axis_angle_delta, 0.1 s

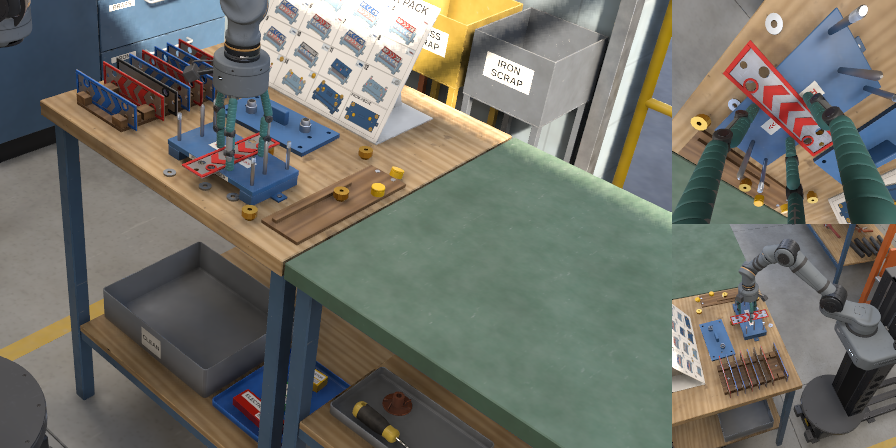R 496 -359 906, 0 0 -100, -1 100 0, 78. Base. Camera -554 -1477 1812, 64 52 -57, 68 -73 10

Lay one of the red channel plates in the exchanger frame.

position: 0.0 0.0 0.5; rotation: 0.00 0.00 1.00 0.5; gripper: 7.0
